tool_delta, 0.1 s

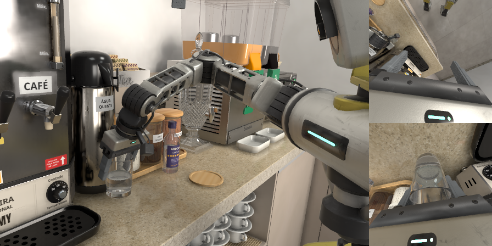R -158 320 729, -30 93 23, -60 1 -80, 70. L -4 -66 439, 0 100 0, 14 0 -99, 110. Camera 393, 1 25 97, 100 -6 0

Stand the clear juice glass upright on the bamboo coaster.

R499501490500500500487 L500500500
